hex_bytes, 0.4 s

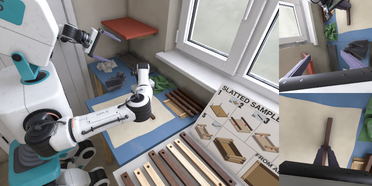R 15 677 705, 0 100 0, 85 0 53, 17. L -162 404 897, 70 57 43, -49 82 -30, 128. Base. Camera 1452, 0 63 77, 100 1 0

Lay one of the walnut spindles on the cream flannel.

800800800800800800C84800800800800800800000800800800
